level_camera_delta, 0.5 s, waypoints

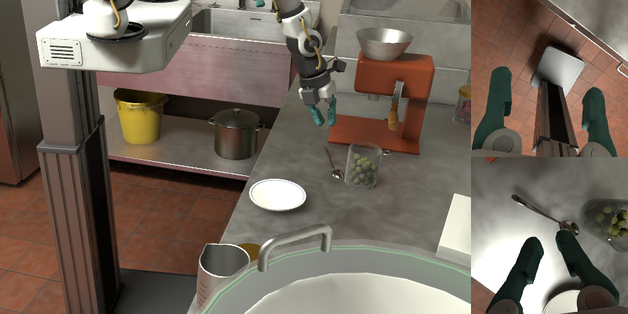R 224 494 1090, 34 94 -2, 77 -29 -57, 14. L 74 309 1491, 14 99 1, 7 0 -100, 72. Camera 1533, 1 48 88, 100 -3 0

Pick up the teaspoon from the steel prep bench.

R491555531465446468500 L500500500
